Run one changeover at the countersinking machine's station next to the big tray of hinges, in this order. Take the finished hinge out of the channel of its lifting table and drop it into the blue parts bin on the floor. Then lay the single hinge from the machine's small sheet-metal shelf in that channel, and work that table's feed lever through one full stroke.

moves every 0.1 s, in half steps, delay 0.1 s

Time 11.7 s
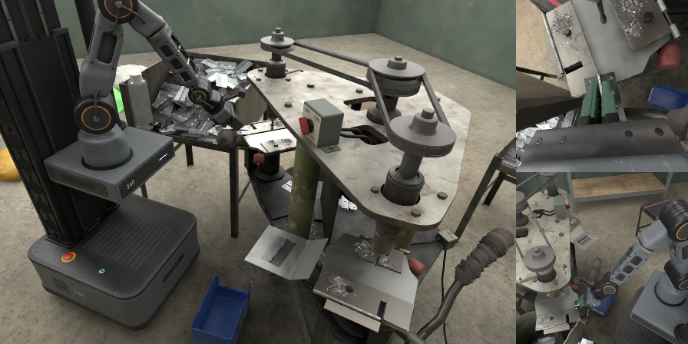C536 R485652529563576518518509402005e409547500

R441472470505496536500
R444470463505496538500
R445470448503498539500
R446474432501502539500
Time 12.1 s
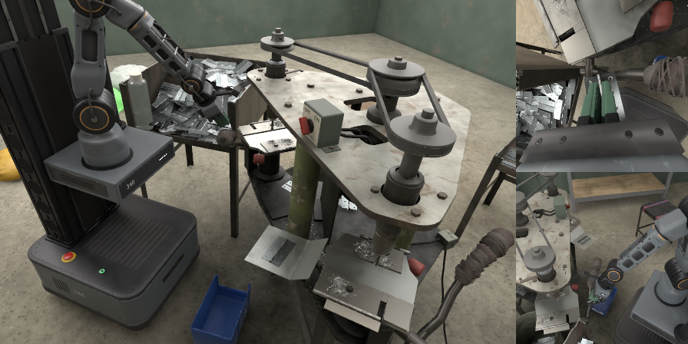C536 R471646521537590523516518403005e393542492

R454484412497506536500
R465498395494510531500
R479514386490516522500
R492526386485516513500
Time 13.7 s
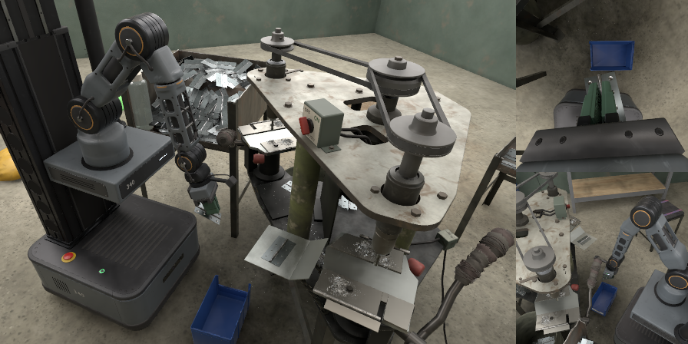C536 R471696456533594488490491401005e436566469

R517604465493502482500
R517604467493502482500
R514606468493502482500
R514604468496502481500
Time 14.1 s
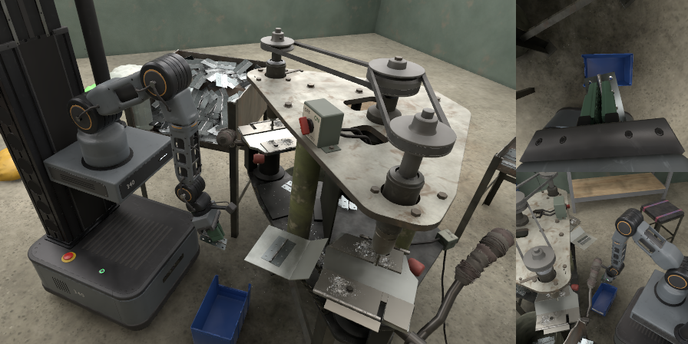C536 R475718449544589484488488401005e448588459

R514604468496504481500
R514604468496504481500
R514604470494504480500
R514602470496506479500
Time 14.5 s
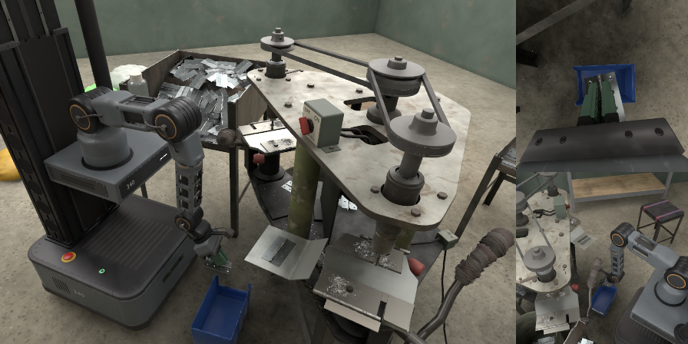C536 R478739443555581480483487402005e451614452

R512600472496506481500
R509590473496504481500
R506568481497504485500
R502544488498502491500
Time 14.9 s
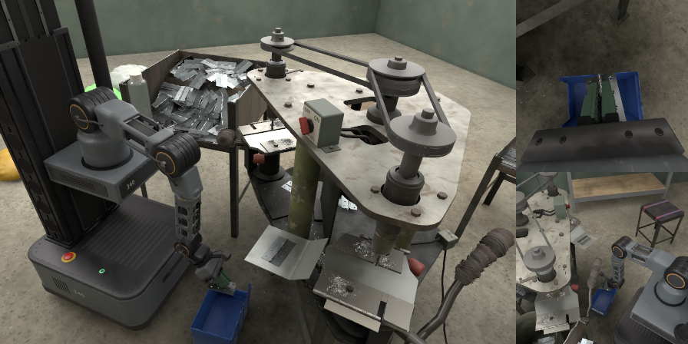C536 R480756438564574477479487403005e449632449

R501520494499502496500
R500506498
hold
hold
R500500500500500500531
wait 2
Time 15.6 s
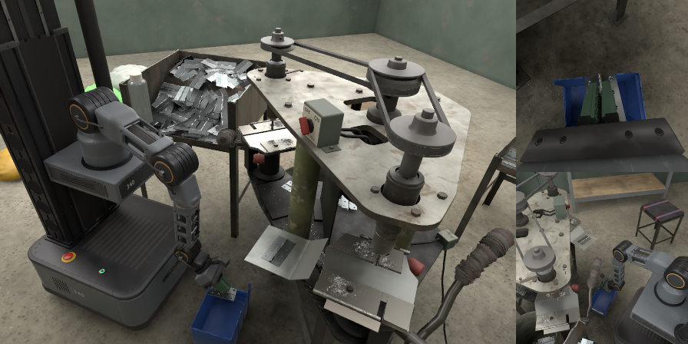C536 R480760437565572475477487403005e447639449

R500500500
hold
hold
hold
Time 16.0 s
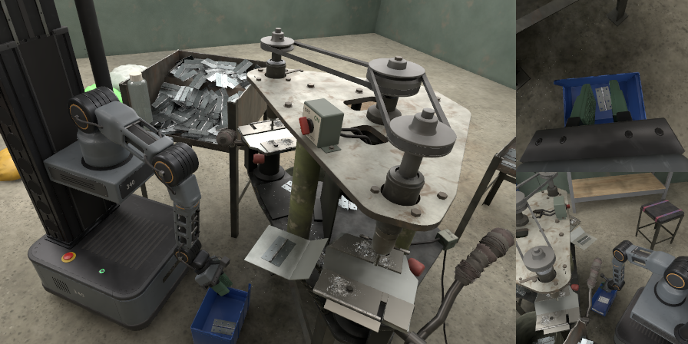C536 R480760437565572475477487403029e447639449

hold
R500494498498498502500
R503482496497498506500
R508458491493496513500
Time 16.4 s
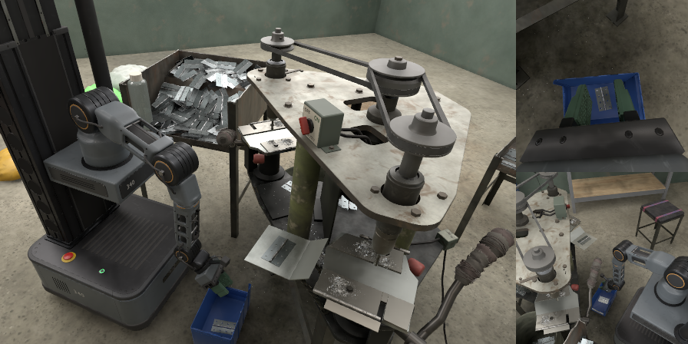C536 R481759436564572475478486403036e448637449

R513432486490494522500
R516412483488492528500
R516402483488490530500
R516396481490488531500
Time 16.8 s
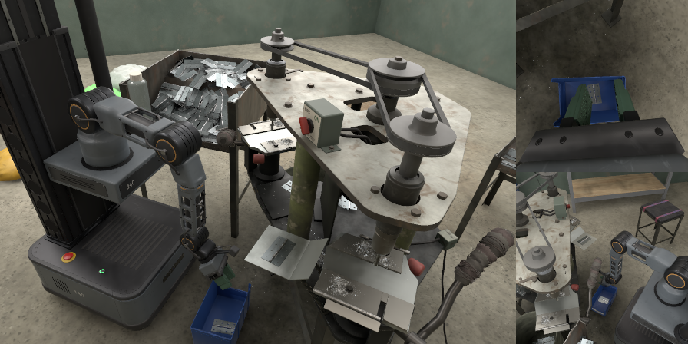C536 R484742433552581472487475404036e451616451

R514394480492486531500
R514394482496486530500
R513396484499484526500
R515394485506482524500
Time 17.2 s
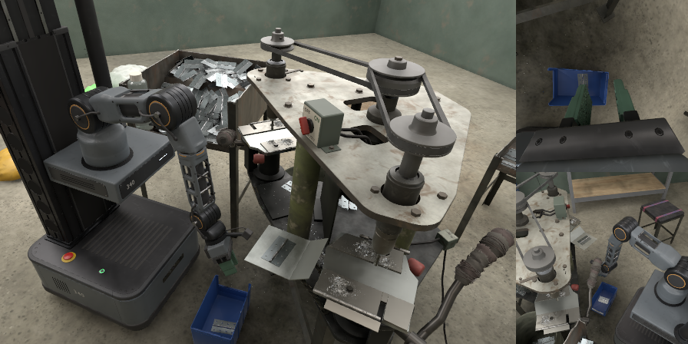C536 R486722430539588473501470405036e449598453

R514394482511482518500
R511406484513484515500
R509430487513486509500
R510444492514486503500
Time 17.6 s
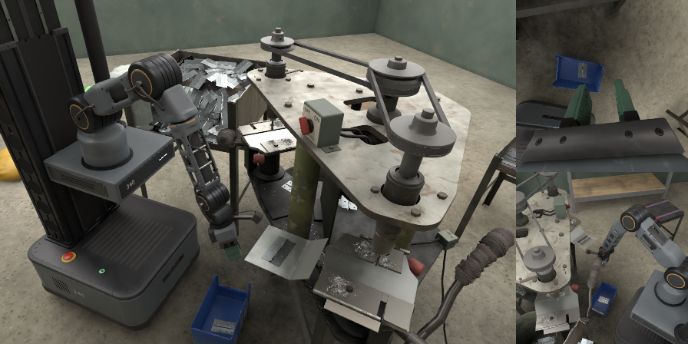C536 R489702427530594483517478404036e441580455

R509448494516486501500
R510442492516484499500
R511430488521480498500
R515418487526476493500
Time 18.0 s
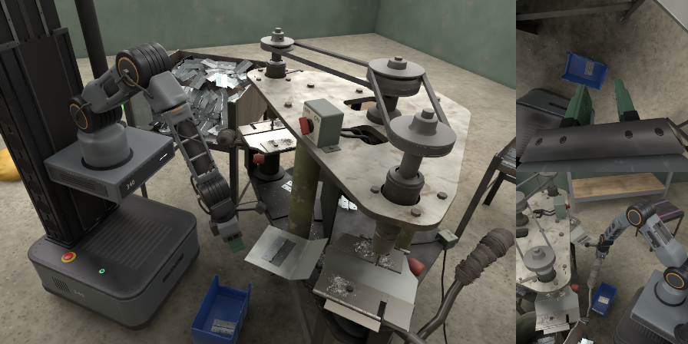C536 R491690425530595498527489404036e435574454

R519418485526474491500
R524426482527472487500
R529436479525472485500
R535444476522472482500
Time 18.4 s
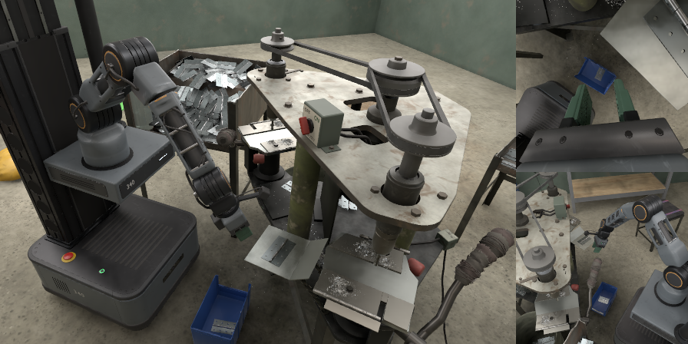C536 R495673422536591523545505411036e429570451

R542454474520472481500
R549462469518472479500
R554472466517474477500
R553478468513474474500
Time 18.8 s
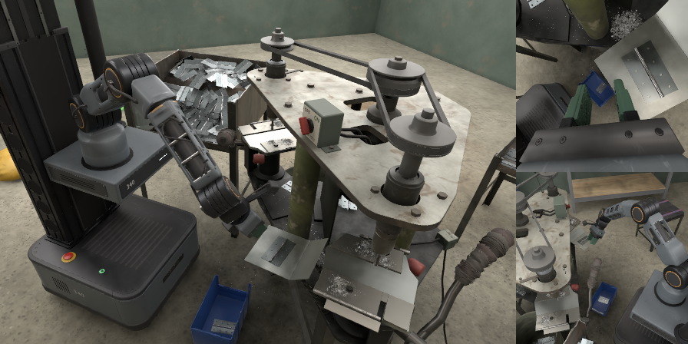C536 R506663415542579545565508425036e432580442

R551484467511476474500
R544486472509480477500
R532490480505488483500
R518494489502494488500
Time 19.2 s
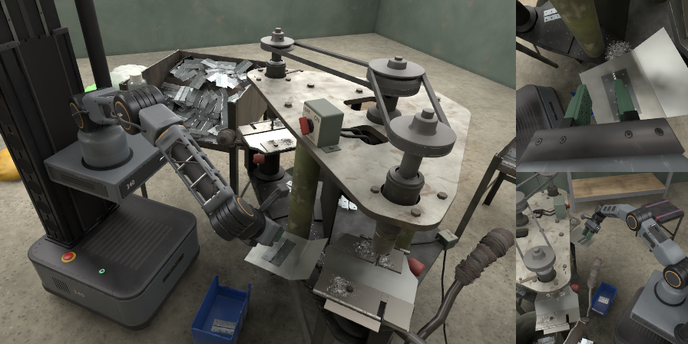C536 R515660409546569556576502435036e435593437

R507498495501498494500
hold
hold
R505508497500500500492
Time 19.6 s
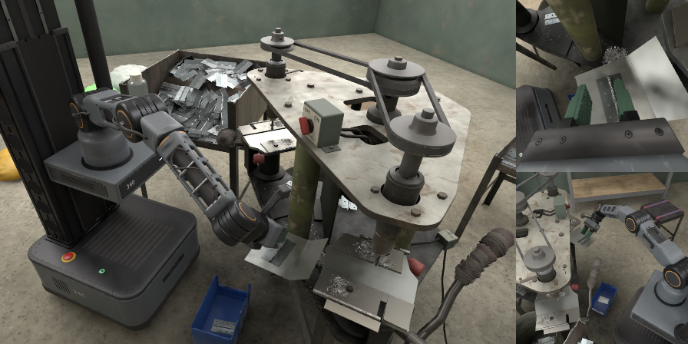C536 R516660408547567557577500436036e436598436

R507518493
R512534488
R515540485
R512538488
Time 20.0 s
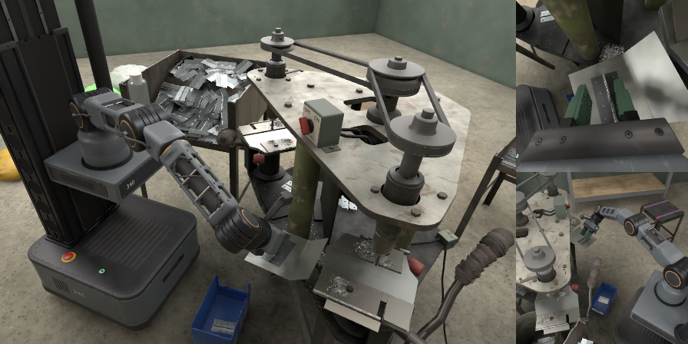C536 R518664406547567557577500437034e437603435

R507526495500502500500
R504518499
R502514500
hold
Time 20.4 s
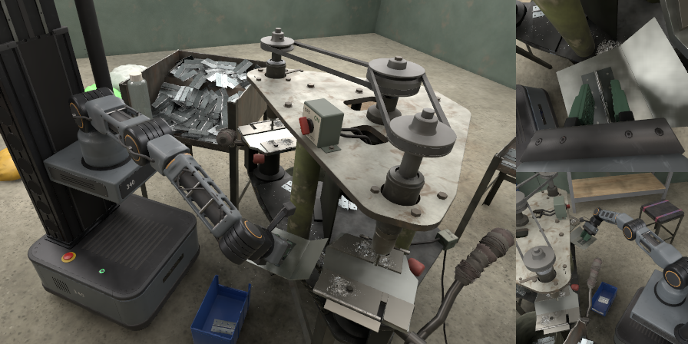C536 R520670405548567557577500436028e438613434

hold
R500506500500500500472
hold
hold
R500506502
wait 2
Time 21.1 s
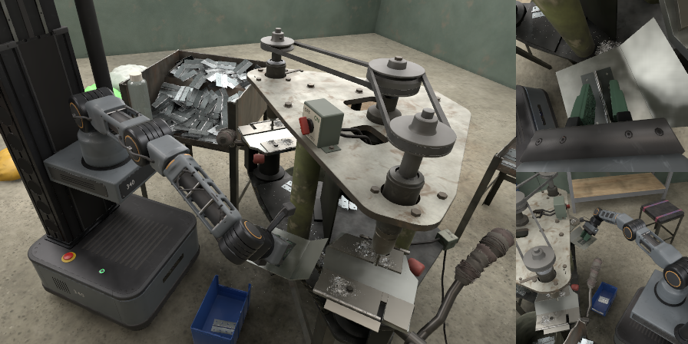C536 R520670405548567557577500436020e438613434

hold
hold
hold
R495498503
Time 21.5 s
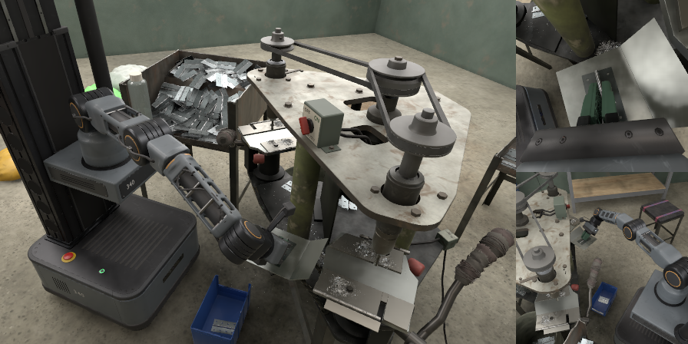C536 R520670405548567557577500436005e438612434

R493488507
R491478506
R491474506
R493484503
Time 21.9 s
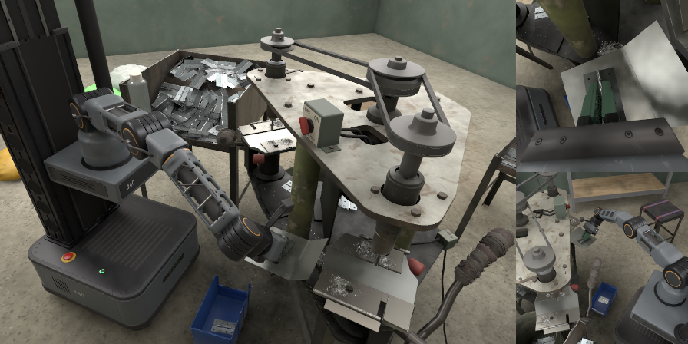C536 R518667407548567557577500436005e437605434

hold
hold
hold
R497492514
